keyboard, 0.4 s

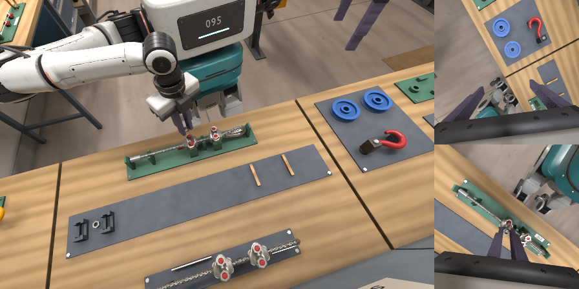R -122 504 338, 0 100 -1, 70 1 71, 18. L 345 347 551, 0 100 0, -6 0 -100, 128. Base. Camera 646, -4 87 48, 100 5 0

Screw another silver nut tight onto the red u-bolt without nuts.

R> d2 f12 w2 q1 x18
